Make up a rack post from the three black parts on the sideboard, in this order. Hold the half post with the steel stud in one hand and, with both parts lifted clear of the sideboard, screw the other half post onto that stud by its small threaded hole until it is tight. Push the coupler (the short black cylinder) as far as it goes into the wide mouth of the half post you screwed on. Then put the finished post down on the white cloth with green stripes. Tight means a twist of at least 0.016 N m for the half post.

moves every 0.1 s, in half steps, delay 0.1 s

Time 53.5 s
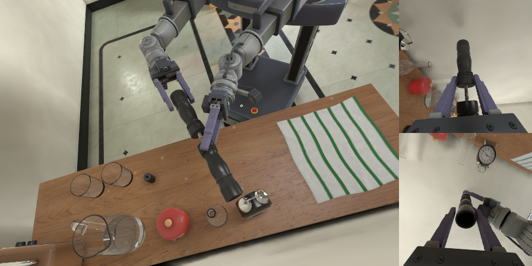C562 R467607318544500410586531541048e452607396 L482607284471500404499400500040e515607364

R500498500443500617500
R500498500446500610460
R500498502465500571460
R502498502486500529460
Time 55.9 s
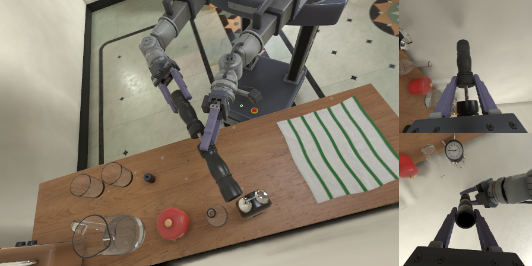C562 R467607318544500410571439535040e452607396 L481607284471500404499400500040e515607364

R498498500557502383500
R498498500557502381500
R500498500557502381500
R500498500557502383500
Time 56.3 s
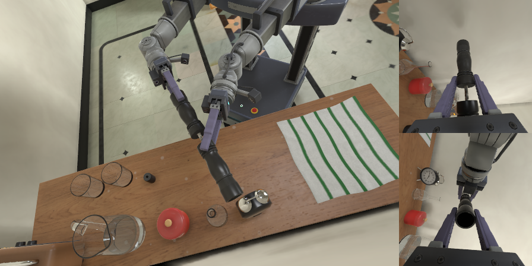C562 R467607318544500410502400501040e452607396 L482607284471500404499400500040e515607364

R500498502557502383500
R500498502557502383500
R500498502557502383500
R500498500557500383500
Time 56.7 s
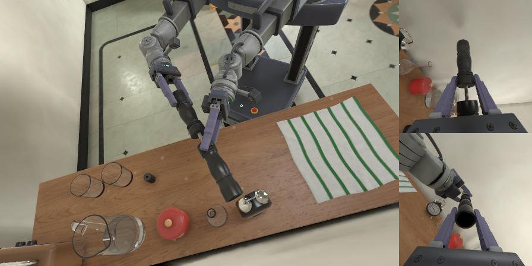C562 R467607318544500410431436466040e452607396 L482607284471500404499400500040e515607364

R500498500557500383500
R500498500555500385500
R500498502555502385500
R500498502557502383500
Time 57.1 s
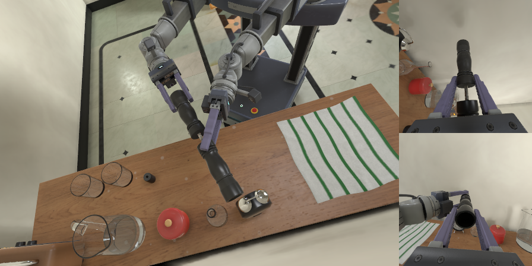C562 R467607318544500410412520457040e452607396 L482607284471500404499400500040e515607364

R500498500557500383500
R500498500557500383500
R500498500554502390510
R500498502535502427508
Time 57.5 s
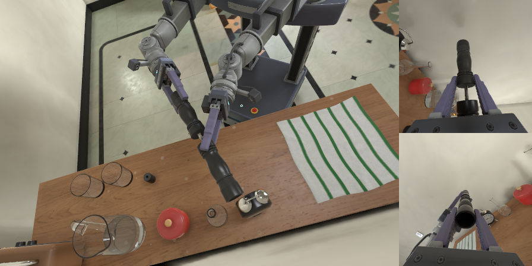C562 R467607318544500410460589480040e452607396 L482607284471500404499400500040e515607364

hold
hold
R500498500496500506500
R502498500477500544500
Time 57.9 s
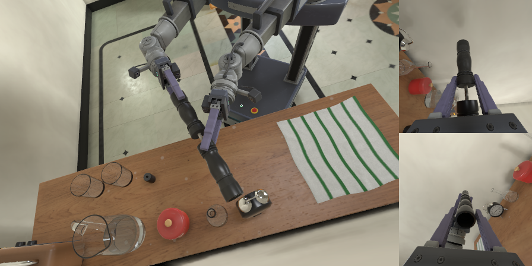C562 R467607318544500410480597490048e452607396 L482607284471500404499400500040e515607364

R502498502459500587500
R502498502444500613500
R500498502443500617500
R500498500443500615500
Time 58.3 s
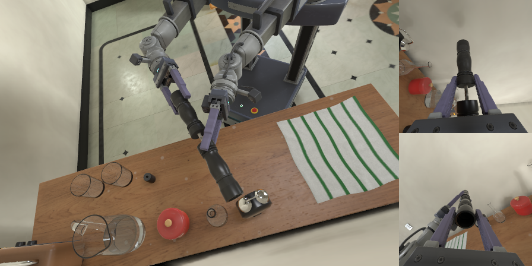C562 R467607318544500410431564466048e453607396 L482607284471500404499400500040e515607364

R500498500443500617500
R500498500443500617500
R500498502443500619500
R500498502443500617500
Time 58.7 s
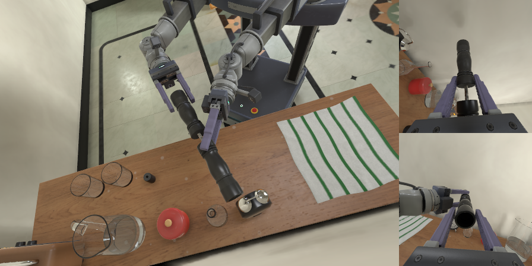C562 R467607318544500410412480457048e453607396 L482607284471500404499400500040e515607364

R500498502443500617500
R500498500443500617500
R500498500443500617500
R502498500443500617500
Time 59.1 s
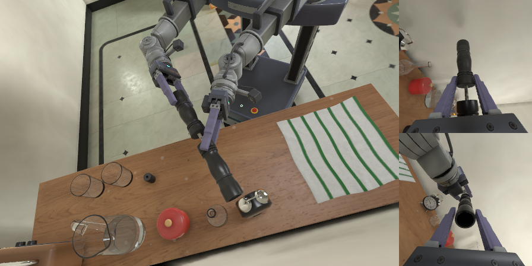C562 R467607318543500410459411480048e453607396 L482607284471500404499400500040e515607364

R502498502443500617500
R500498502443500617500
R500500502443500617500
R500500500443500617500
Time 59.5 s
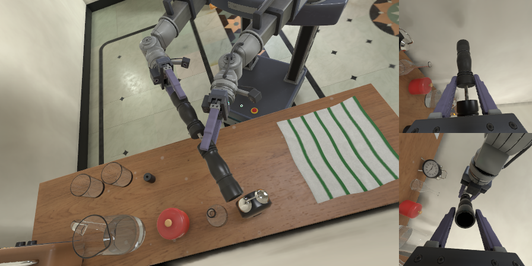C562 R467607318544500410528405514048e453607396 L482607284471500404499400500040e515607364

R502500500443500617500
R500498502443500619500
R500498502443500617500
R500498502443500617500
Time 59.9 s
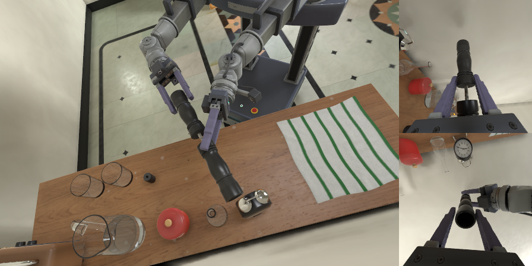C562 R467607318544500410587477542048e453607396 L482607284471500404499400500040e515607364

R500498500445500615500
R500498500443500617500
R500498500443500617500
R502498502443500617500
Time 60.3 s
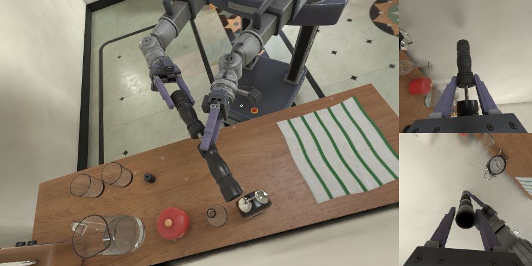C562 R467607318544500410571561535048e452607396 L482607284471500404499400500040e515607364

R502498502446500608460
R502498502463500573460
R500498500484500531460
hold
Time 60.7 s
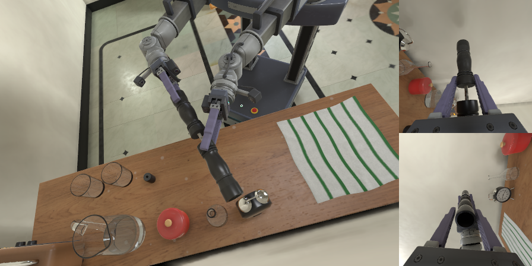C562 R467607318544500410520597510048e453607396 L482607284471500404499400500040e515607364

R500498500500500500460
R500498502500500498490
R500498502500500498490
R500498502500500500490
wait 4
R500498500521500454500
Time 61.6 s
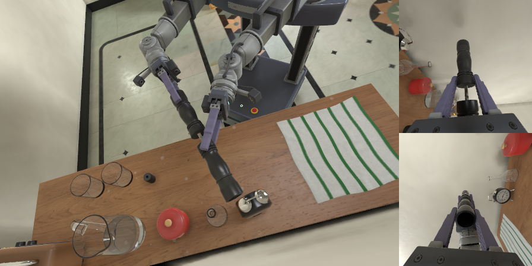C562 R467607318544500410519598510040e452607396 L482607284471500404499400500040e515607364

R500498500543500410500
R500498500556500387500
R500498502557500383500
R500498502557502383500
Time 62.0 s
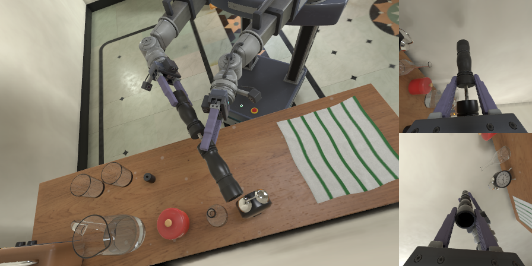C562 R467607318544500410562572531040e452607396 L482607284471500404499400500040e515607364

R500498502557502383500
R500498500557502383500
R500498500555502383500
R500498500557502383500
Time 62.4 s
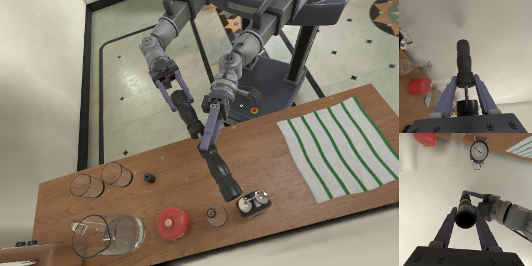C562 R467607318544500410589491544040e452607396 L481607284471500404499400500040e515607364

R500498500557502383500
R500498500557502383500
R498498500557502383500
R498498500557502381500
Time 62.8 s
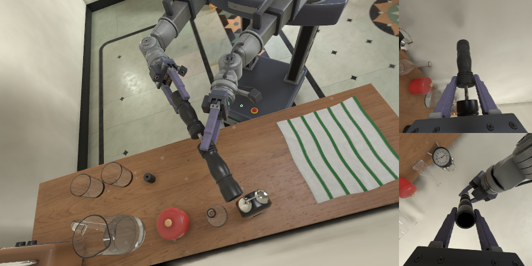C562 R467607318544500410550417525040e452607396 L482607284471500404499400500040e515607364

R500498502557502381500
R500498502557502381500
R500498502557502383500
R500498500557500383500
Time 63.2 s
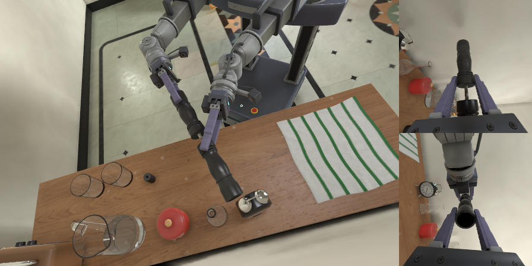C562 R467607318544500410472405486040e453607396 L482607284471500404499400500040e515607364

R500498500557500383500
R500498500557500383500
R500498502557502383500
R500498502557502383500
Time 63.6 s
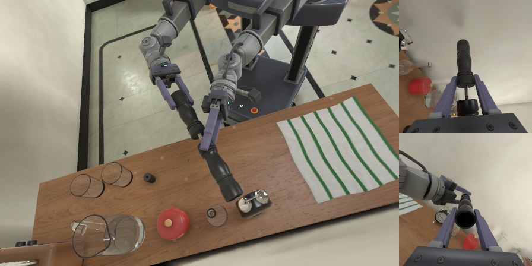C562 R467607318544500410416465458040e452607396 L482607284471500404499400500040e515607364

R500498502557502383500
R500498500557500383500
R500498500557500383500
R500498500557502383500
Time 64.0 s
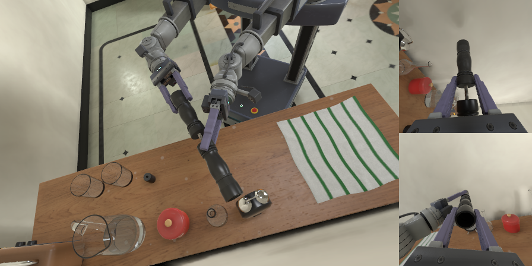C562 R467607318544500410423551462040e452607396 L482607284471500404499400500040e515607364

R500498502554502392510
R500498502535502427508
hold
hold
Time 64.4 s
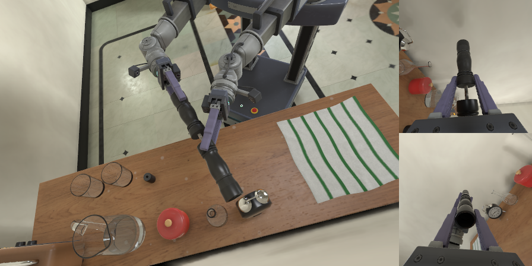C562 R467607318544500410474596487040e452607396 L482607284471500404499400500040e515607364

R500498500500500500500
hold
R502498500497500508500
R502498502477500546500
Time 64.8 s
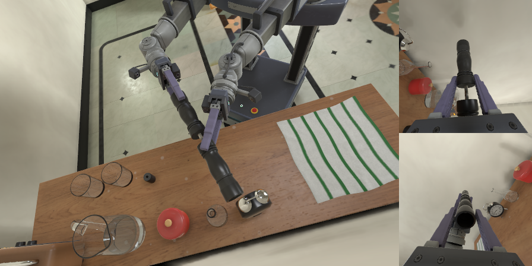C562 R467607318544500410480598491048e452607396 L482607284471500404499400500040e515607364

R500498502458500585500
R500498502446500610500
R500498500443500617500
R502498500443500619500
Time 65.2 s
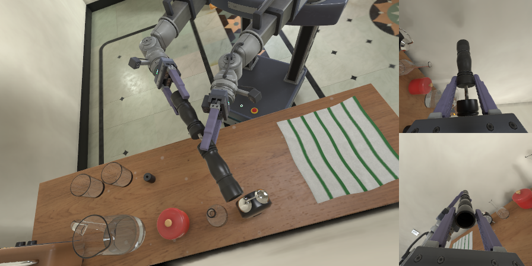C562 R467607318544500410438573470048e453607396 L482607284471500404499400500040e515607364

R500498500443500617500
R500498502443500617500
R500496502443500617500
R500498502443500617500
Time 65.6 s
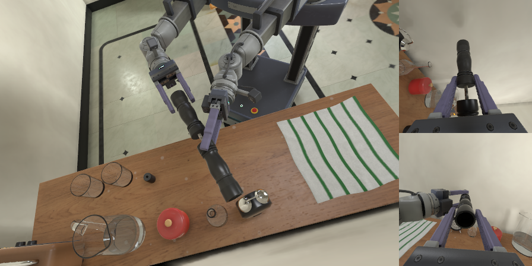C562 R467607318544500410410491457048e453607396 L482607284471500404499400500040e515607364

R500498500443498617500
R500498500443498617500
R500498500443500617500
R502498502443500617500
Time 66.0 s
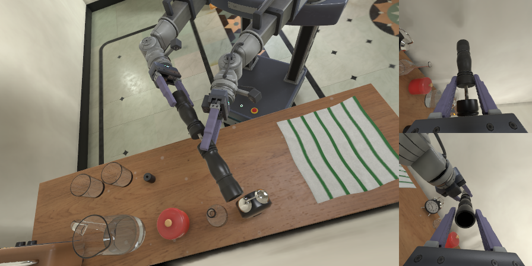C562 R467607318544500410451416476048e452607396 L482607284471500404499400500040e515607364

R502498502443500617500
R500498502443500617500
R500498502443500617500
R500498502443500617500
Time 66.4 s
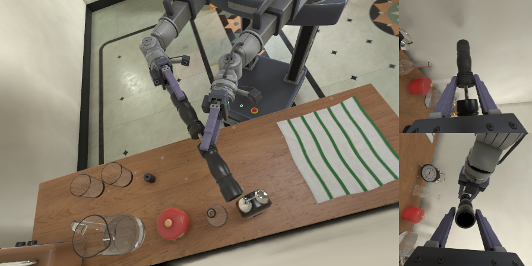C562 R467607318544500410528405514048e453607396 L482607284471500404499400500040e515607364

R500498500443500617500
R500498500443500617500
R502500500443500617500
R502500502443500617500
